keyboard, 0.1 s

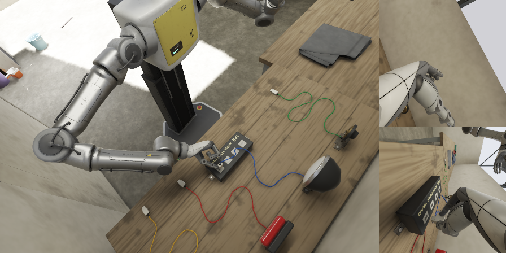R -21 785 268, 60 61 -53, 70 -6 72, 5, tips 16 35 133, 17 65 135, 7 49 67, -11 47 60. L 367 381 642, 1 -16 -99, -99 -12 1, 104, tips 9 10 133, 25 -112 135, 6 -113 135, -11 -113 131. Camera 1728, -15 86 49, 99 17 0

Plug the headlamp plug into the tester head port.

R> a1 f4 x5
